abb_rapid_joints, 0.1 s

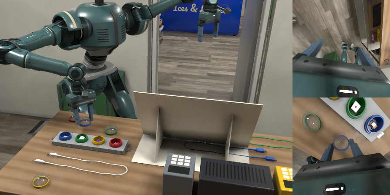R joints 73 81 -89 122 -108 73 50, 374 -355 829, 14 -2 -99, -11 -99 1, 51. L joints 126 45 -113 81 -66 98 -147, 500 290 1095, 0 0 -100, 0 -100 0, 110. Torso joints 347. Base. Camera 1387 -964 1492, -65 62 -43, 69 73 1
T_ROB_R: MoveAbsJ [72.7,81.1,-89.0,122.3,-107.9,72.9,50.2], vmax, fine, tool0;
T_ROB_R: g_MoveTo 51.2;
T_ROB_L: MoveAbsJ [126.5,45.1,-112.8,81.4,-66.0,97.9,-147.0], vmax, fine, tool0;
T_ROB_L: g_MoveTo 110.0;
Set_torso [346.7];
Set_base [0.0,0.0,0.0];

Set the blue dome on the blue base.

T_ROB_R: MoveAbsJ [75.8,85.5,-85.4,119.7,-99.5,74.9,26.4], vmax, fine, tool0;
T_ROB_R: g_MoveTo 49.3;
T_ROB_L: MoveAbsJ [126.4,45.0,-112.8,81.4,-66.0,97.9,-147.0], vmax, fine, tool0;
Set_base [0.2,0.0,0.0];
